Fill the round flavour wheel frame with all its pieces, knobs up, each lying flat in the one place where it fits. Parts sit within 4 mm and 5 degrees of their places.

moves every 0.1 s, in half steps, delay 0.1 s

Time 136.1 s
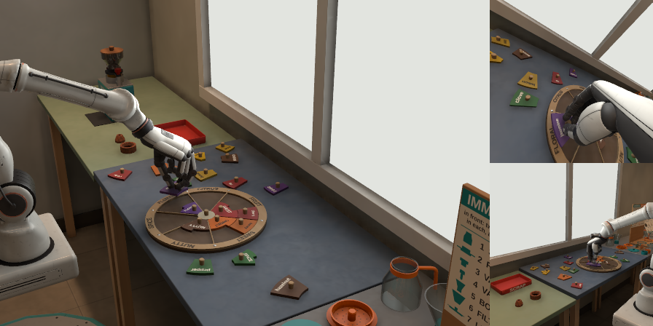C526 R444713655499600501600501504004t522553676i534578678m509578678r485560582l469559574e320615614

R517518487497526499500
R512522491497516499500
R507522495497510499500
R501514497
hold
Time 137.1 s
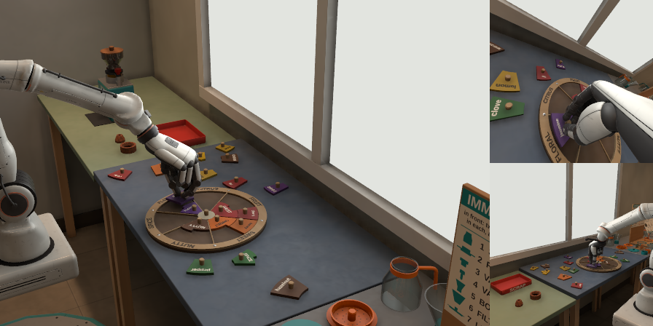C526 R447719652500600499599500488004t522553677i534578678m509578678r485560581l469559574e326614615

R499508498
R499510498
R500508500
R501508502500502500500
R501504504
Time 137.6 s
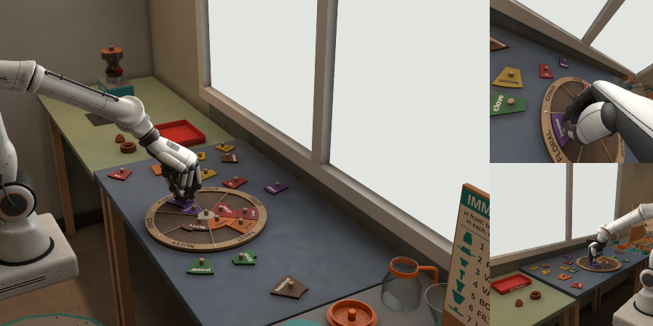C526 R447721652499600499599501490004t522553677i534578678m509578678r485560581l469559574e327614616

R501502502500502500500
R500500500
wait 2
Rt499504499i500499500m500498499
R500502500t500501500m500499500
Rt500499500i500501500m500501500
Rt500499500i500502500m500502500
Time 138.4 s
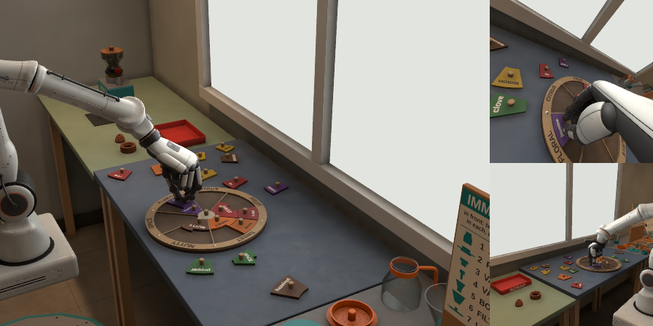C526 R448722653499600499599501489006t521552677i534579678m509579678r485560581l469559574e327614616

R499500498t500498500i500503500m500502500
R500496500t500497500i500503500m500503500
R501486502t500494500i500506500m500507500r500499502l500499502
R501472508t500496500m500506500r500500504l501497504
R501462525500498500500t500499500r500500505l501497505
R503456548500494500500r500500505l501497504
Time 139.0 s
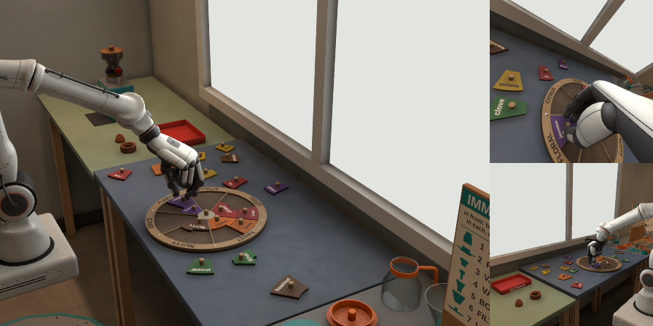C526 R448717655499600499599501489018t521547677i534585678m509586678r486560586l469556578e326614615

R504468573500492500500r500500504l501498504
R507482591500490500500r500500503l501500502
R508486600500488500500m500499500r500500503l501500502
R507484602503488501500l500501502
R507488602503490501500r500499502
